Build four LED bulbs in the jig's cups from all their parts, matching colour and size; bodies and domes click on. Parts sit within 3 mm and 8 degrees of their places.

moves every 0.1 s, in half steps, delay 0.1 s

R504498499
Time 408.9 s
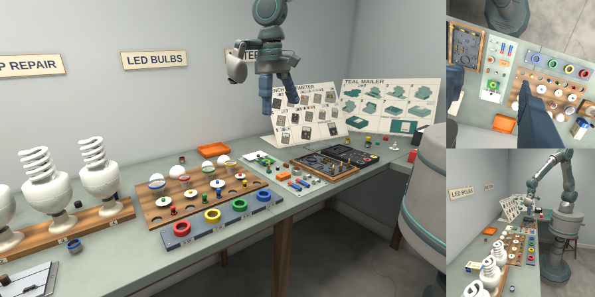C522 R533537404500600500412500452090e600413373

B500504500
R502496499 B500515500
B500529500
B500542500
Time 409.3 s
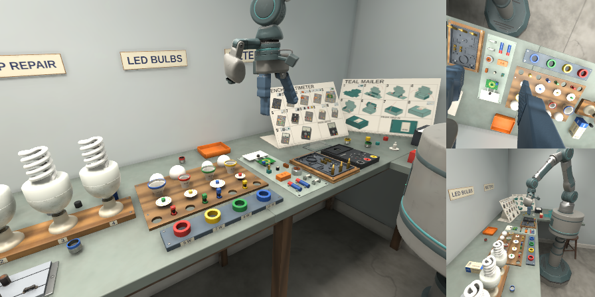C522 R530536403500600499412500452090e597413371

R496500495 B500551500
B500558500
B500560500
B500558500
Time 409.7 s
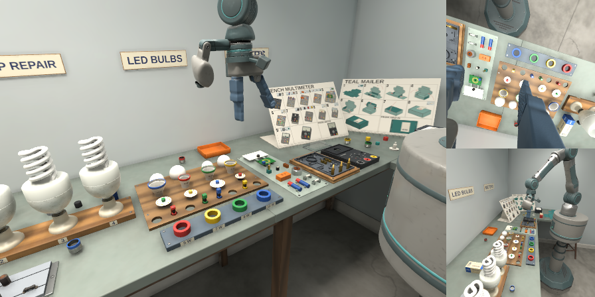C522 R513537393500600499412500452090e579413361

B500552500
B500543501
B500531501
B500517500
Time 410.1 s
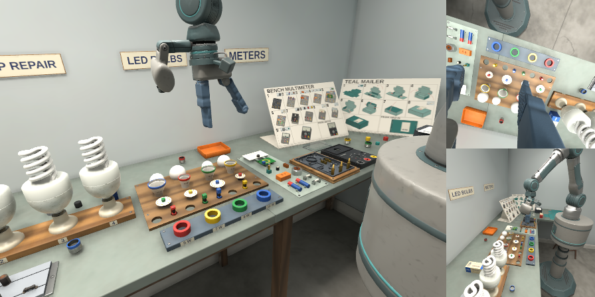C522 R491537381501600500412500452090e559413351

hold
hold
hold
hold
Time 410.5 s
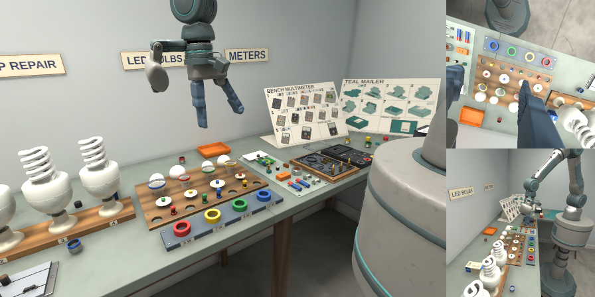C522 R489536381500600500412500452090e555412349

hold
hold
hold
R504498499
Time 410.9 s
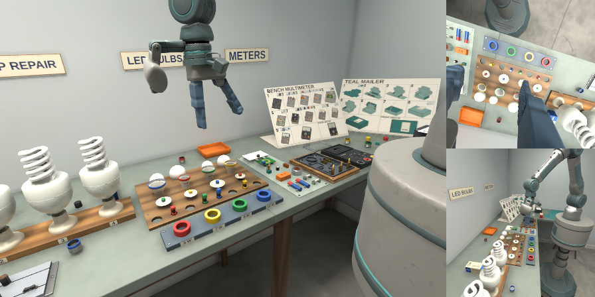C522 R489537380500600500412500452090e555413349

R502504499e496510501
R502518499e496522501
R504532499e496536501
R504542499e497544503
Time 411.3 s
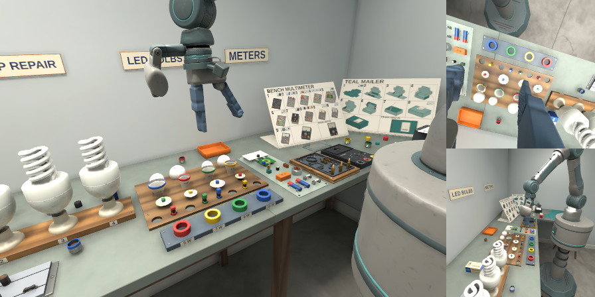C522 R489540380500600500412500452090e555415349

R504550499e493548504
R502546499e493546504
R502540499e496542501
R504536499e498542501
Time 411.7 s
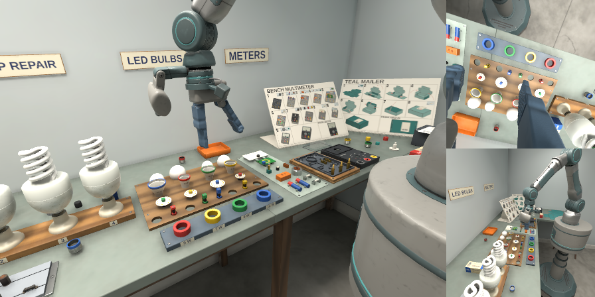C522 R489550380500600500412500452090e554424349

R504536499e498542501
R504536499e498542501
R502538499e498542501
R502536499e498542501
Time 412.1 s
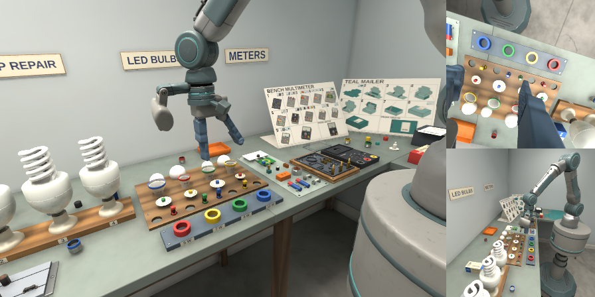C522 R489559380500600500412500452090e554433349

R502536499e498542501
R504536499e498542501
R504530499e502540499
R502516499e504530499
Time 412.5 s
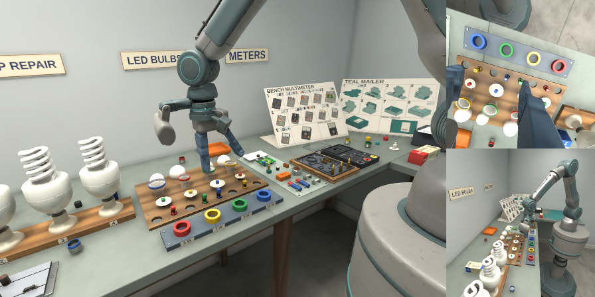C522 R489568380500600500412500452090e554442349

hold
hold
hold
hold
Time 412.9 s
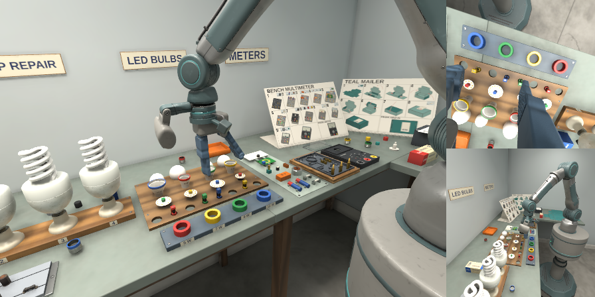C522 R489569380500600500412500452090e555445349

hold
R497492511
R489488526500498500500
R483490541501486502500
R480498550504472505460
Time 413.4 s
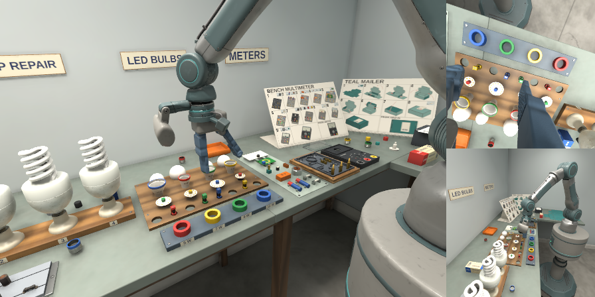C522 R487568383500600500413500452090e554446350

R475504560504464507460
R469508570504462507460
R466510578504462507463
R464510580504462507500
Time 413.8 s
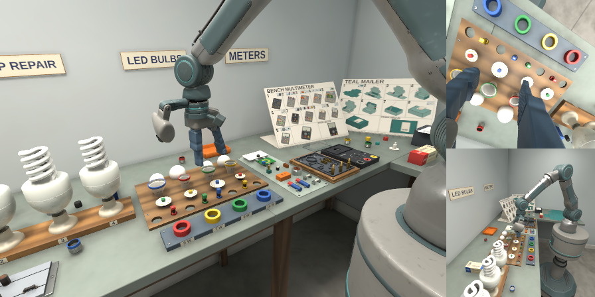C522 R481569396496600501427498432058e551450356

R464510580504464507500
R465512582504464507500
R465512582504462507500
R464512580504462507500
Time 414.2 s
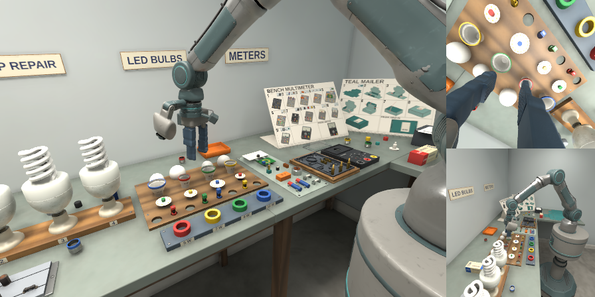C522 R472572414491600501449497414045e545459366

R464510580504462507500
R464510580504462507500
R464512580504462507500
R466512578504462507500
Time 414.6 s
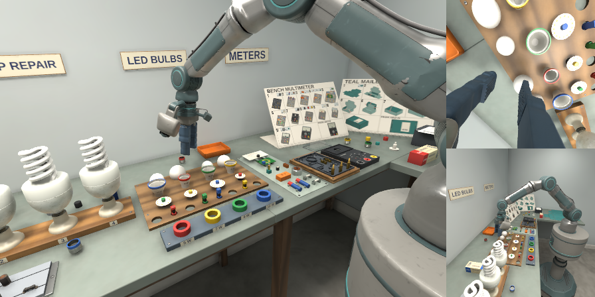C522 R465574429487599500473497404045e539471377

R468514573504464507500
R471518568505464509500
R475528560504470507500
R478536551504478505500
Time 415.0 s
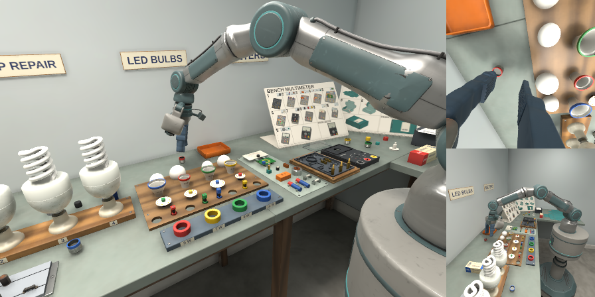C522 R456578448482598498505499400045e535488388

R485540534501488504500
R495534516501496502500
R501518502
R501504497
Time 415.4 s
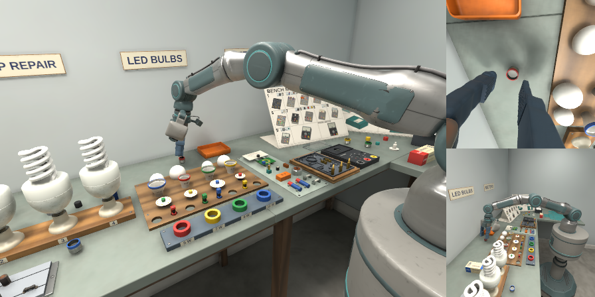C522 R452587456480598496516499401045e532503394

hold
hold
hold
hold
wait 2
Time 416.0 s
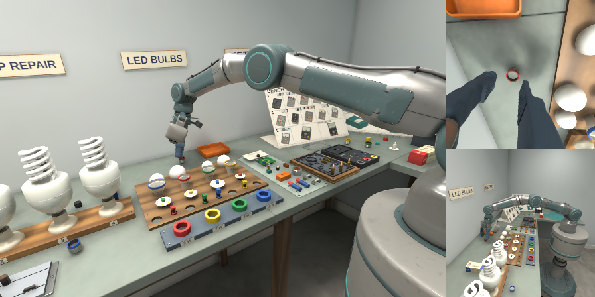C522 R451588456480598497516500401045e532504394

hold
R508494498
R507492496
hold
hold
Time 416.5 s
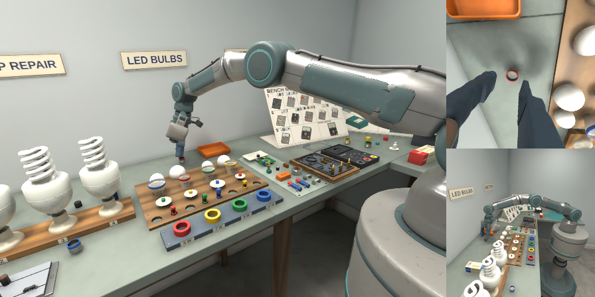C522 R452587456480598497516500401045e532502394

hold
R504498499
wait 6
R502498499500504500486
R503502501501510502500
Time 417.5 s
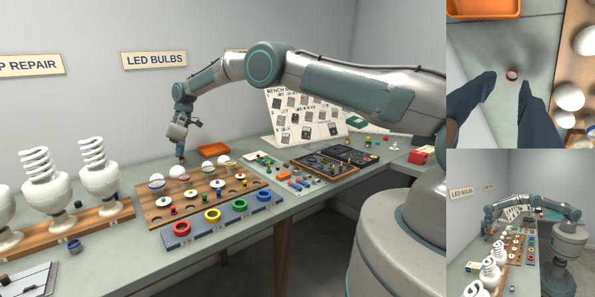C522 R452587456480598497515500401045e532503394

R501506504501516502500
R500508506500522500500
R499516504500520500500
R501524502500512500500
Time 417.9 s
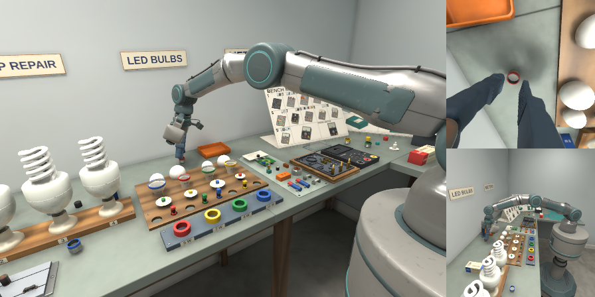C522 R451589457479598499502500400031e532503393

R503522501
R503516501
R504508501
hold
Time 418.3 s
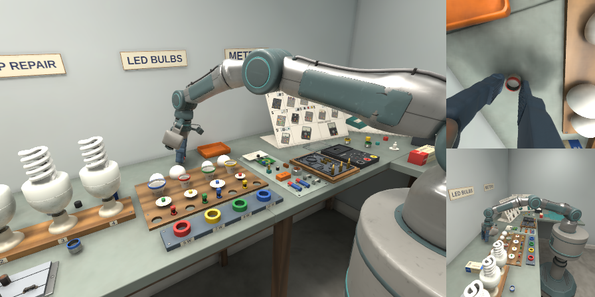C522 R451594457479598500499500400031e531506394

hold
R503496497503502501483
hold
R503496497500500500500
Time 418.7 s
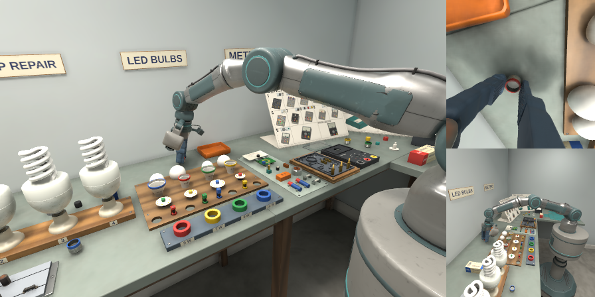C522 R451595457479598501498501400026e531506394

hold
hold
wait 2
R502496499
hold
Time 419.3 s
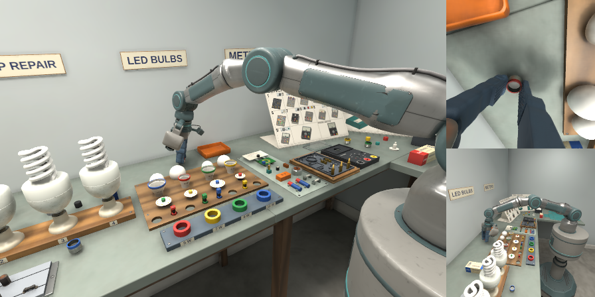C522 R451595457479598501498500400025e531506394

hold
hold
R503480497
R505462494
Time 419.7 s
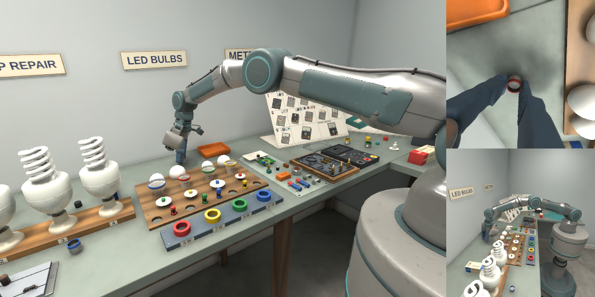C522 R451594458479598501498500400025e531506394

R507436481
R510420464500498500500
R514424437500494500500
R518444415497488499500
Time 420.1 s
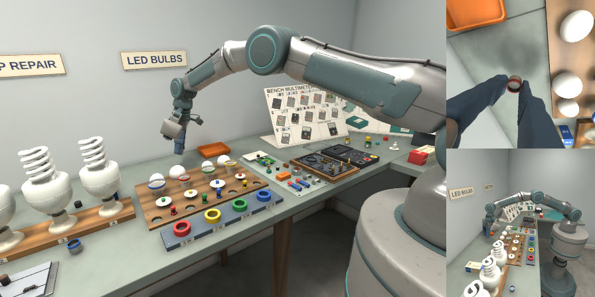C522 R452581452479598501499501400025e533495390

R519464400497482499500
R522480395497482499500
R523490392497482499500
R521496393496484499500
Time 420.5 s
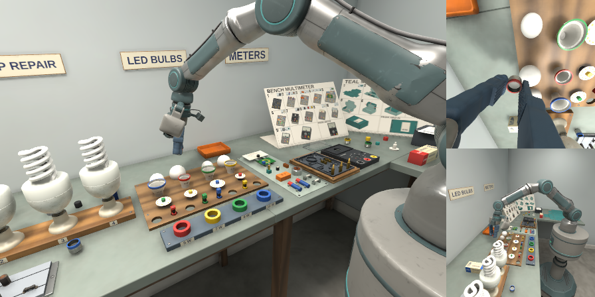C522 R456575433479598498510500400025e537475379

R521498393496484499500
R522500395497484499500
R521498393497484499500
R521498393497486499500
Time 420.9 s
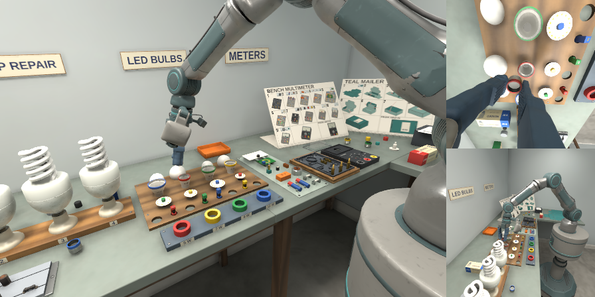C522 R461575407480598494523499403025e541463368

R521498393497486499500
R522500395498484501500
R522500395496484501500
R521500393496484499500
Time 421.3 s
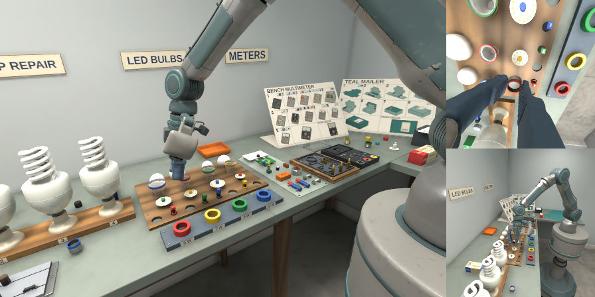C522 R466576384481598491534498406025e544455357

R521502393497482499500
R522508395497480499500
R521518399496484499500
R518526411498490501500
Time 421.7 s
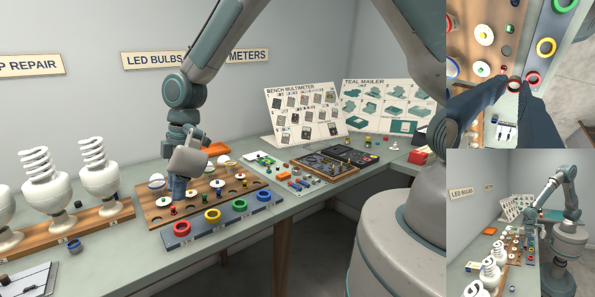C522 R470578362483598487546496411025e546450347

R513530441498494501500
R508528472
R504516492
hold
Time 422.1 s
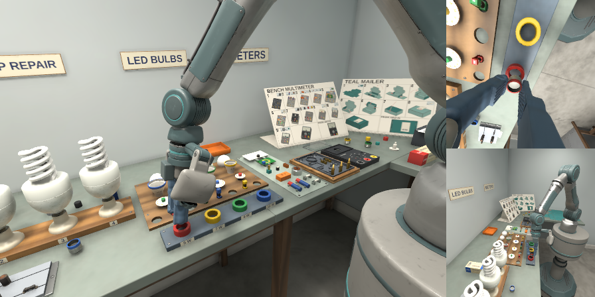C522 R472584351484598486549495413025e544451343

hold
R502498499
hold
hold
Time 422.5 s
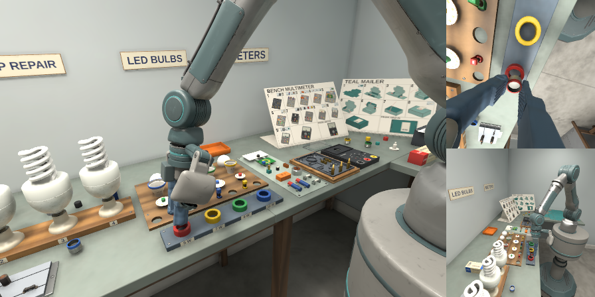C522 R472584351484598485549495413025e544451343

hold
hold
hold
hold
hold
R503498501
hold
hold
R502496499
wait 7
R503510501
